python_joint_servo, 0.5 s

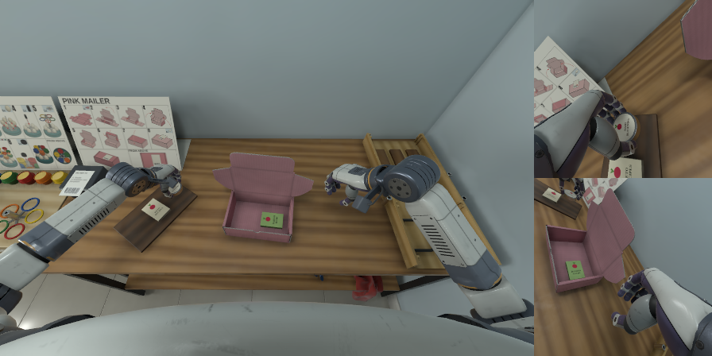R joints 6 39 -13 130 44 -80 3, 435 -199 1002, 0 0 -100, 83 56 0, 29, tips 16 25 124, 21 69 125, 4 69 125, -13 69 122, -28 71 109. L joints 18 52 -36 97 36 -49 28, 545 333 879, 0 0 -100, -100 10 0, 51, tips 15 -14 125, 21 -80 125, 4 -80 126, -12 -74 122, -28 -76 109. Torso joints 826. Base. Head 0 54. Camera 123 0 1527, 58 0 -81, 0 -100 0
right.servo_j([0.106, 0.687, -0.235, 2.261, 0.767, -1.399, 0.054])
right.gripper.move(0.029)
right.move_thumb(0.016, 0.025, 0.124)
right.move_index(0.021, 0.069, 0.125)
right.move_middle(0.004, 0.069, 0.125)
right.move_ring(-0.013, 0.069, 0.122)
right.move_little(-0.028, 0.071, 0.109)
left.servo_j([0.311, 0.910, -0.620, 1.689, 0.627, -0.860, 0.492])
left.gripper.move(0.051)
left.move_thumb(0.015, -0.014, 0.125)
left.move_index(0.021, -0.080, 0.125)
left.move_middle(0.004, -0.080, 0.126)
left.move_ring(-0.012, -0.074, 0.122)
left.move_little(-0.028, -0.076, 0.109)
torso.move(0.826)
base.move(0.000, 0.000, 0.000)
head.move(-0.001, 0.951)

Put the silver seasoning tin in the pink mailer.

right.move_thumb(0.015, 0.025, 0.124)
right.move_ring(-0.013, 0.068, 0.122)
left.servo_j([0.198, 0.810, -0.647, 1.988, 0.343, -1.081, 0.720])
left.gripper.move(0.036)
left.move_thumb(0.015, -0.031, 0.122)
left.move_index(0.020, -0.070, 0.124)
left.move_middle(0.005, -0.073, 0.124)
head.move(-0.004, 0.950)
